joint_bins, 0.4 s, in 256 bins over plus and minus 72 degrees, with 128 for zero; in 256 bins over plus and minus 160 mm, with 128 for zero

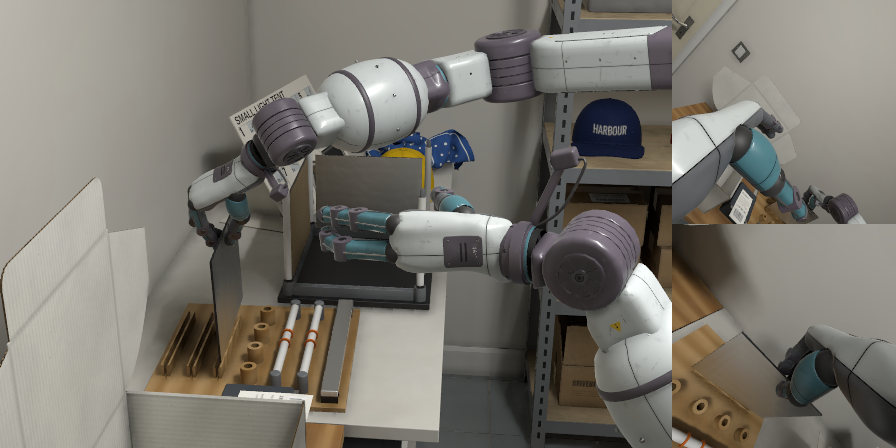R joints 87 46 -83 78 38 -68 40, 873 -409 1009, -2 -39 -92, 100 -9 2, 0, tips 21 48 153, 33 66 155, 9 67 154. L joints 26 21 -3 133 40 -58 87, 634 107 1259, 38 -92 -9, -92 -39 6, 119, tips 21 14 152, 30 -130 154, 6 -130 154. Torso joints 547. Base. Camera 723 1174 1685, -3 -92 -38, -100 3 -1

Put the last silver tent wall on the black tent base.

128 142 130 142 139 144 104 0 128 128 128 128 128 128 128 128 128 128 128 128 128 128 128 128 255 128 128 128 128 128 128 128 128 128 128 128 128 128
